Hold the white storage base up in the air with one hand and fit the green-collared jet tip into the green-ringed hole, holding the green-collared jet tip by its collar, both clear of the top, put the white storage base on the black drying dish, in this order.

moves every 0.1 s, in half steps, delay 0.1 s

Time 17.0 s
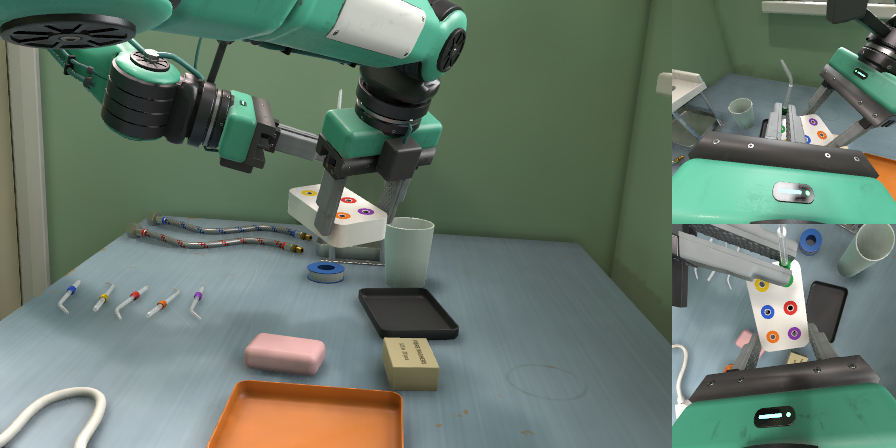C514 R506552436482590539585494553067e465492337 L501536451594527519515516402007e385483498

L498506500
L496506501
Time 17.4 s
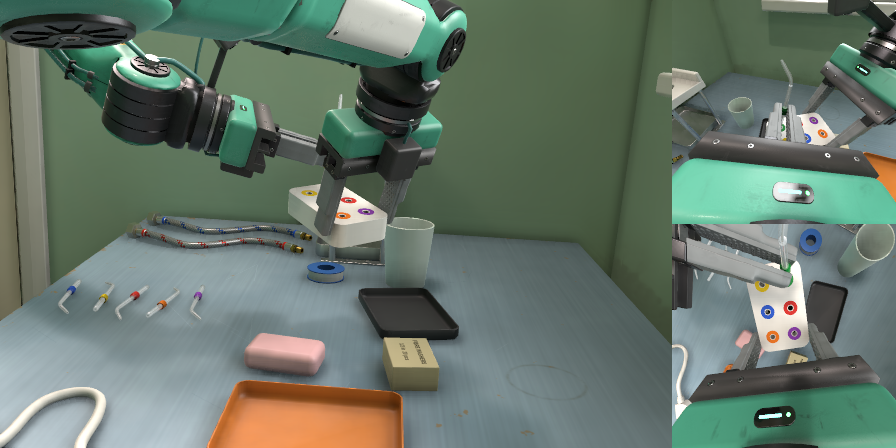C514 R506552436482590539585494553067e465492337 L501538451595526519515516402007e385485498

hold
hold
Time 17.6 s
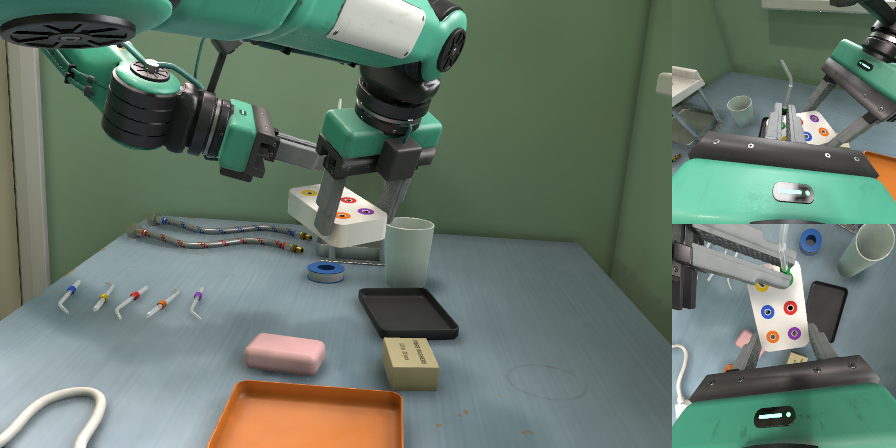C514 R506552436482590539585494553067e465492337 L501539451594527519515516402007e385485498

hold
L496504501
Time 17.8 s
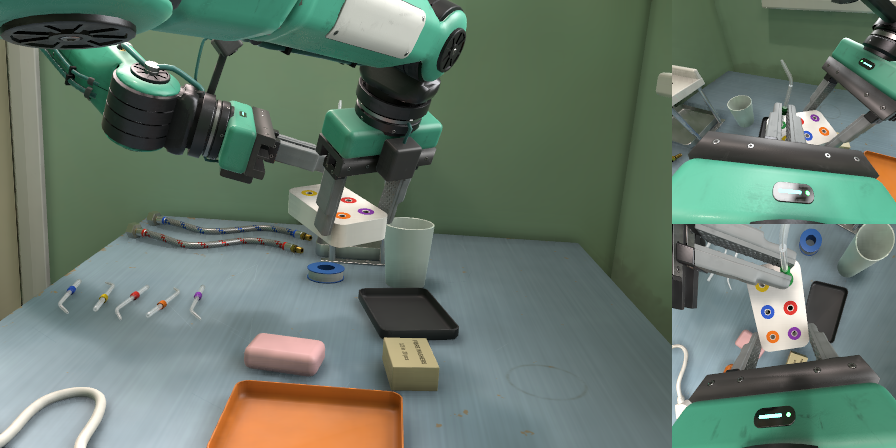C514 R506552436482590539585494553067e465492337 L501539451594527519515516402007e385486498

L496510503
L496514503
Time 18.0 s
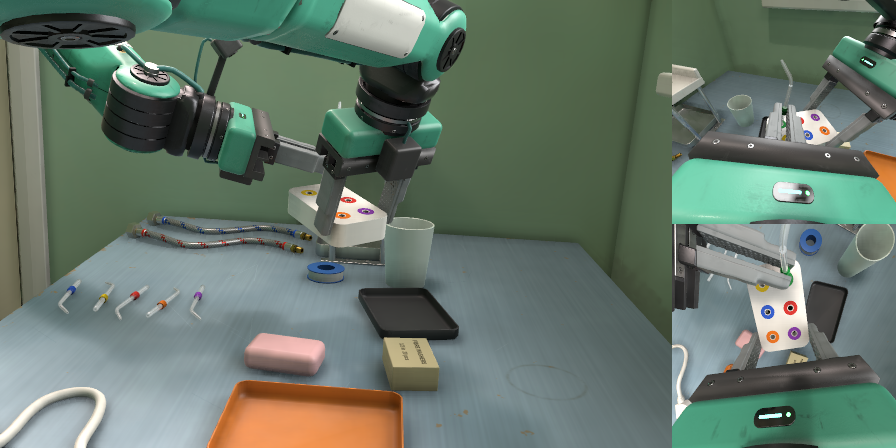C514 R506552436482590539585494553067e465492337 L501540451594527519515516402007e385486498

L496512503
L496510503
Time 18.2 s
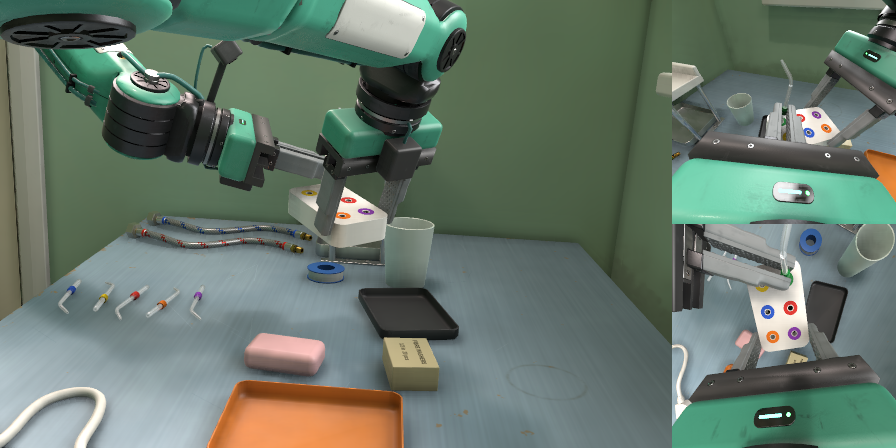C514 R506552436482590539585494553067e465492337 L501542452595526519515516402007e385487499

L496506503
hold
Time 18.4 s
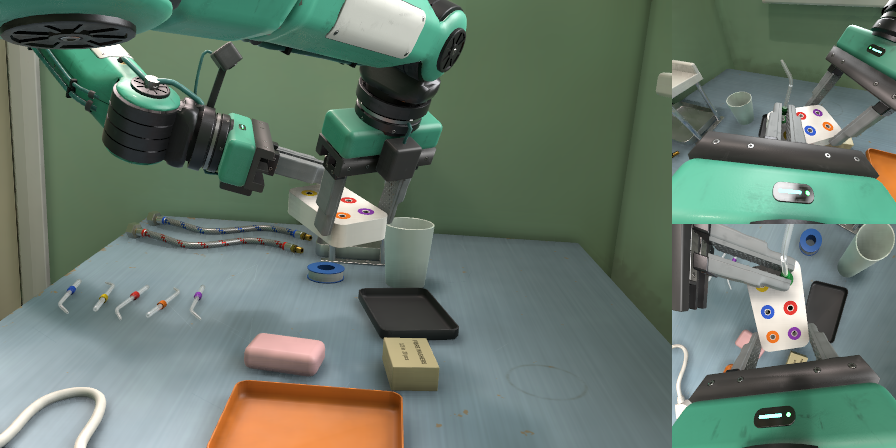C514 R506552436482590539585494553067e465492337 L501543452594526519515516402007e385488499

hold
R498494500502500500500
hold
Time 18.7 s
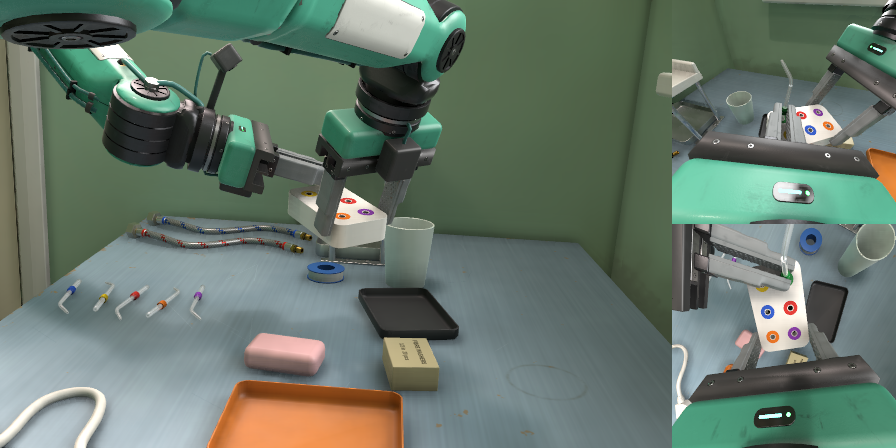C514 R506552436482590539585494553067e465492337 L501543452595526519515516402007e385488499

hold
L496500501500500500518
hold
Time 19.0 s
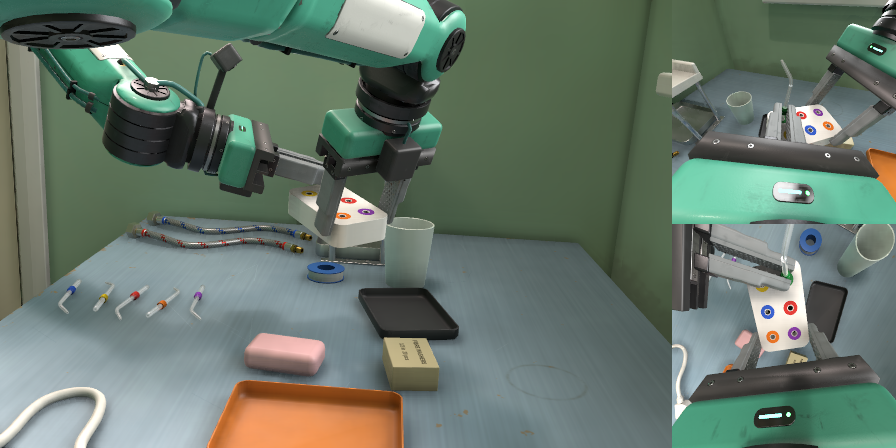C514 R506552436483590539585493553067e465492337 L501543452595526519515516402007e385488499

hold
hold
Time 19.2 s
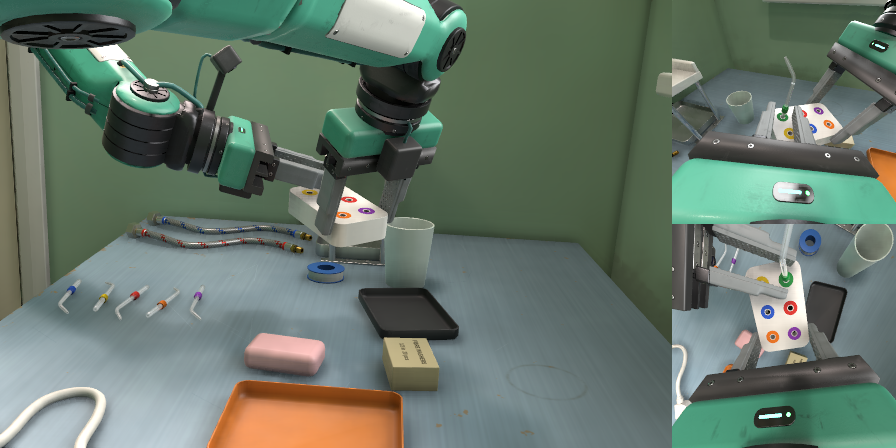C514 R506552436483590540585493553067e465492337 L500543452595526519515516402025e385489499

L494494499
R496498501 L479494496
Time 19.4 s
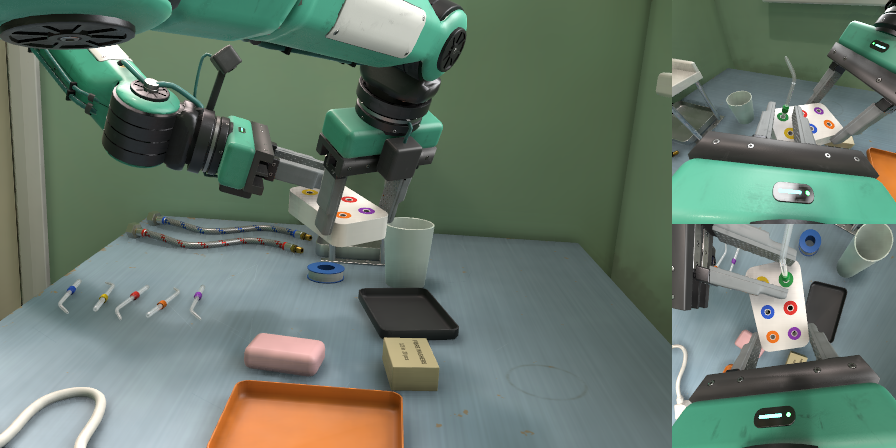C514 R506552436483590540585493553067e465492337 L500543452595526519515516402025e385488499

L460492494
L439492492
